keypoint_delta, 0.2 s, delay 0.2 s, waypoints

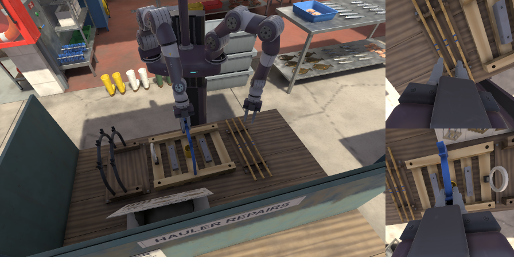R -71 762 681, 8 94 -33, -97 0 -23, 18. L 286 852 805, -12 94 -32, -93 1 37, 32. Base. Camera 1033, -4 75 66, 100 5 0

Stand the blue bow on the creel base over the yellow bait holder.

R498504502505500501495500499 L499499501 B500500500
